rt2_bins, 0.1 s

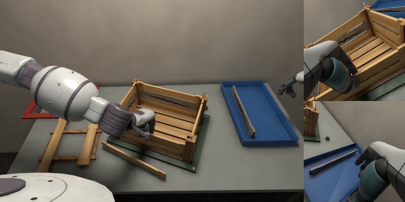R 900 -499 202, -1 0 -100, 65 76 -1, 83, tips 22 -4 153, 26 121 155, 6 79 144. L 610 26 107, 3 -7 -100, -100 7 -3, 2, tips 21 -46 153, 29 -69 155, 6 -68 154. Base. Camera 191 -175 764, 65 28 -71, 36 -93 -3

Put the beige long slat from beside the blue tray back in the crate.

0 128 128 128 128 128 128 2 130 127 127 128 131 127 128 132 128 128 128 128 128 128 128 255 128 128 128 128 128 128 128 128 128 128 128 128
